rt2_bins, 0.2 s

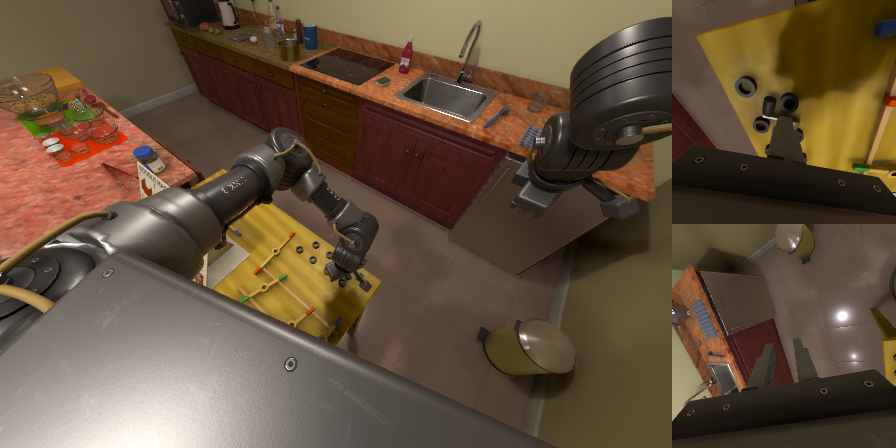R 547 -224 420, 41 -29 -86, -81 32 -49, 26. L 413 126 48, 13 13 -98, -75 66 -1, 0. Base. Head 22 54. Camera 119 27 764, 54 22 -81, 37 -93 0

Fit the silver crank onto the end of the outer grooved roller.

0 128 128 128 128 128 128 195 129 141 132 140 117 128 255 128 128 128 128 128
